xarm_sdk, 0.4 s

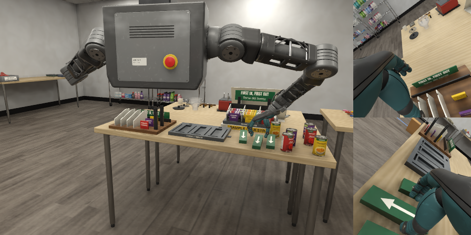R 413 -419 51, 0 1 -100, 21 98 1, 54, tips 15 12 124, 21 81 125, 4 81 125, -12 82 122. L 564 296 334, 0 0 -100, -100 0 0, 96, tips 15 12 123, 21 -106 124, 4 -106 125, -13 -107 122. Base. Camera -834 -244 431, 95 21 -24, 21 -98 0
right.set_servo_cartesian([412.7, -419.0, 50.6, 179.6, 0.1, 167.7])
right.set_gripper_position(477)
right.move_thumb(15.0, 12.2, 124.4)
right.move_index(21.0, 81.2, 125.4)
right.move_middle(4.0, 81.2, 125.4)
right.move_ring(-12.4, 82.0, 121.8)
left.set_servo_cartesian([563.6, 295.5, 334.0, 180.0, 0.0, -90.0])
left.set_gripper_position(850)
left.move_thumb(15.0, 12.0, 123.1)
left.move_index(21.1, -105.6, 124.2)
left.move_middle(4.0, -106.2, 125.3)
left.move_ring(-12.6, -106.9, 121.5)
base.move(0.0, 0.0, 0.0)

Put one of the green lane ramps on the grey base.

right.set_servo_cartesian([409.6, -418.8, 30.8, 179.7, 0.2, 167.8])
right.set_gripper_position(394)
right.move_thumb(15.0, 17.2, 124.4)
right.move_index(21.0, 77.2, 125.4)
right.move_middle(4.1, 78.2, 125.4)
right.move_ring(-12.5, 76.0, 121.8)
